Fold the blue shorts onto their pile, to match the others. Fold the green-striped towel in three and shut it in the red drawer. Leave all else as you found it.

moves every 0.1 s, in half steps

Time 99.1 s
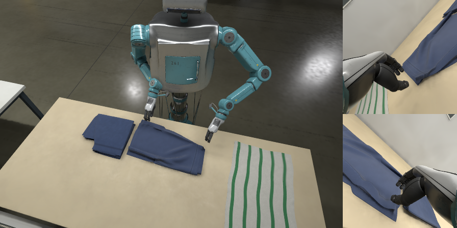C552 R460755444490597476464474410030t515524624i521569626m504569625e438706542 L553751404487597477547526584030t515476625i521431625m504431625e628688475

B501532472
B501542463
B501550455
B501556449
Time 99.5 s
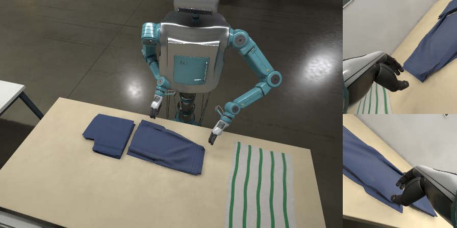C552 R471755450488597477454474415030t515524624i521569626m504569625e459706549 L558751399485597479556526578030t515476625i521431625m504431625e640688462

B502561444
B502565441
B503567439
B503566440
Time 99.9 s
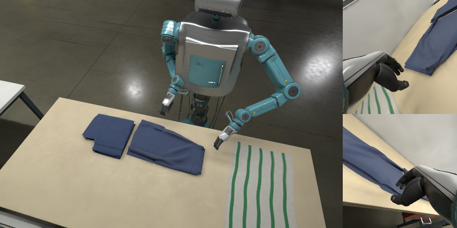C552 R489755456484597480440474424030t515524624i521569626m504569625e495706555 L566751391481597482569526567030t515476625i521431625m504431625e658688438

B503564441
B502561444
B501556449
B501548456
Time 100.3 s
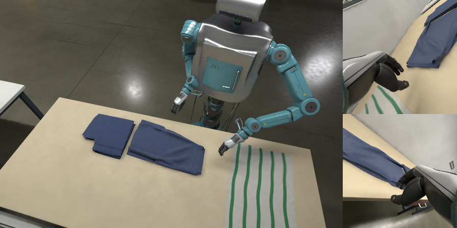C552 R505755458481597482429474435030t515524624i521569626m504569625e530706556 L571751382479597485579526556030t515476625i521431625m504431625e670688412

R498500501 B501540463
B501531472
B500520481
B500509491
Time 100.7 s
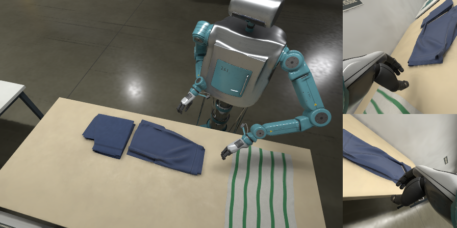C552 R516755458479597485422474443030t515524624i521569626m504569625e548706553 L574751375477597488584526547030t515476625i521431625m504431625e675688398

hold
L497500502
hold
hold
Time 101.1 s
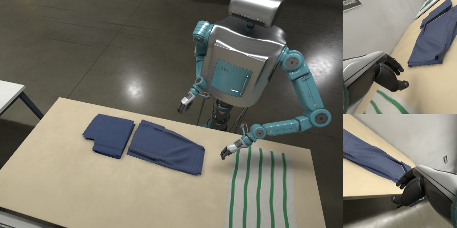C552 R516755458479597485422474443030t515524624i521569626m504569625e548706553 L574751375477597488584526547030t515476625i521431625m504431625e675688397

hold
hold
R504498489502498499500i500501500m500501500 L493498498500506497500
R512494476503496498500t500494500i500507500m500506500 L485496494500514497500t500506500i500494500m500494500
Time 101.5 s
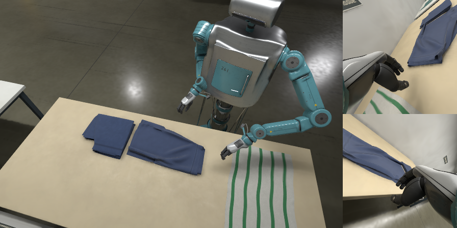C552 R516755458479597485422474443030t515524624i521569626m504570625e548707552 L574751375477597488585526547030t515476625i521431625m504431625e674688397

R516492465502494496500t500492500i500508500m500508500 L480496490500518497500t500509500i500491500m500490500
R517492462502494496500e483520468 L478496491501518494500m500492500
R519492458503494498500e469524463 L476494491501516494500
R519492455503494498500e463524455 L474492489501516494500
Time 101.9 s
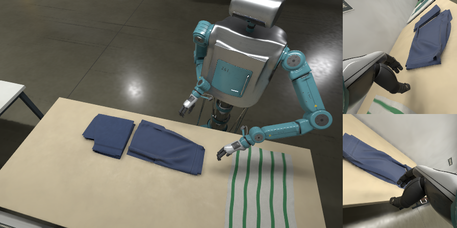C552 R520753450482597486424477439045t515517624i521577626m504577626e546711545 L569750374479597491591523535047t515484625i521422625m504422625e669684391

R522490450504494495500e470524450 L472492486502516496500
R524488449504494495500e472522443 L470492487500518497500
R526488445502492496500e466522438 L468492487500518497500
R526488442502492496500e461520432 L468490487501516494500
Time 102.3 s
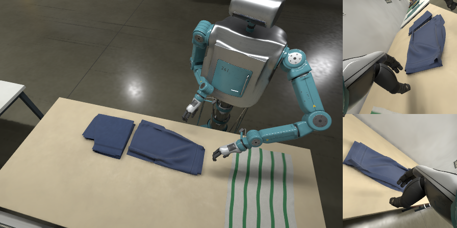C552 R526751439485598487427481435046t515516624i521577626m504578626e539716534 L563749371481598494595520523047t515484625i521422625m504422625e662678384

R525488441503494498500e460516425 L465490487501516494500
R527488439503494498500e462510421 L465490487501518494500
R530488440504494495500e471506422 L465490487502518496500
R528486441504494495500e493504428 L465490487502516496500
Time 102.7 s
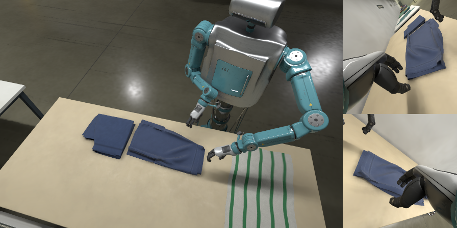C552 R531748426488599489429484431046t515516624i521577626m504578626e532718517 L556747368484599497598516511048t515484625i521422625m504422625e650669377

R526486442502494496500 L466492485501516494500
R526488442502494496500 L468492484499516496500e440464488
R525488443502494496500 L468490484499516496500e462498499
R524488446502494496500 L469492489501516494500e472522506
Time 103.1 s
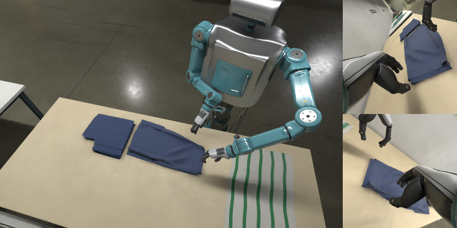C552 R537746414491599491432487428046t515516624i521577626m504578626e535718504 L549745365487599498599513499048t515484625i521422625m504422625e639663375

R524488449503494498500 L472492489501516494500e472526509
R522490453503494498500 L472492489502518496500e470520510
R520492457502494496500e496490452 L473494491500518497500
R518492461502494496500e481488452 L477496493500518497500
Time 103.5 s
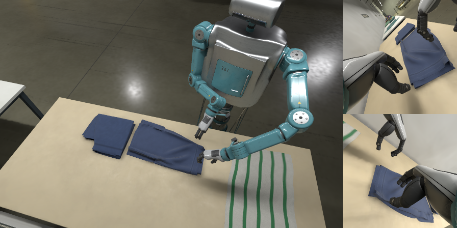C552 R542744404493600493435490425046t515516624i521577626m504578626e536716493 L543743363490600501599510487048t515484625i521422625m504422625e632667377

R513492465502492496500e473484455 L480496493499516496500
R511494472502494496500e477484463 L482496493501514494500
R508496484e486490478 L489496496500510497500
hold
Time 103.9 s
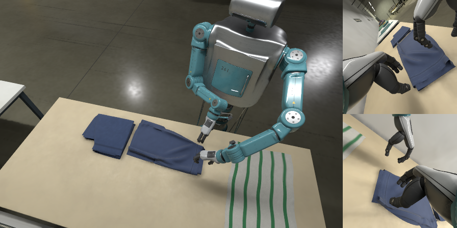C552 R544743398496600494437493422046t515516624i521577626m504578626e532713486 L539742362493600502597507477048t515484625i521422625m504422625e626669378

R502498499500498500500
R500500500
hold
hold
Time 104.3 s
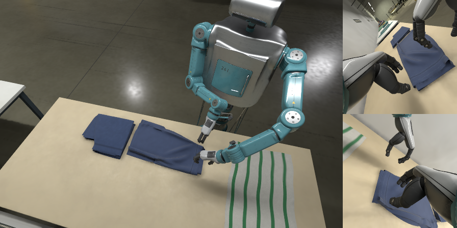C552 R545743398496600494438493422046t515516624i521577626m504578626e532713485 L539742362493600502597507476048t515484625i521422625m504422625e626669378

hold
hold
R499500498 L500498500
hold
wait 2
